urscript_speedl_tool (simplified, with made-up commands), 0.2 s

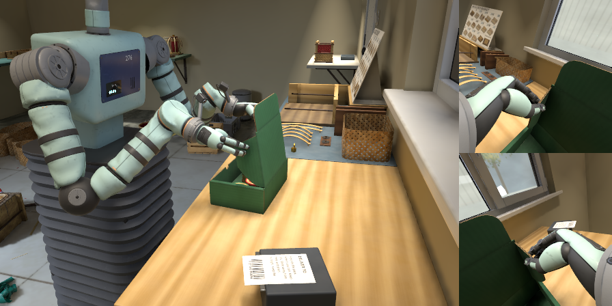R 27 306 844, 88 43 18, 20 -1 -98, 0, tips 15 31 104, 20 43 105, 4 42 105. L 107 302 1042, 54 45 -72, -81 2 -59, 1, tips 14 -35 104, 13 -48 106, 3 -48 105. Base. Camera 1279, -1 35 94, 100 2 0

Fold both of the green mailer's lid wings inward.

right: speedl(in_tool([-0.083, -0.053, -0.032, -0.05, 0.27, 0.03]), a=5)
right: rq_move(255)
right: set_thumb([-0.005, 0.001, 0.000])
right: set_index([0.000, 0.000, 0.000])
right: set_middle([-0.002, 0.008, 0.004])
left: speedl(in_tool([-0.082, 0.067, -0.027, 0.11, 0.29, -0.07]), a=5)
left: rq_move(255)
left: set_thumb([0.000, 0.000, 0.000])
left: set_index([0.001, 0.005, -0.005])
left: set_middle([0.000, 0.000, 0.000])
set_base([0.000, 0.000, 0.00])
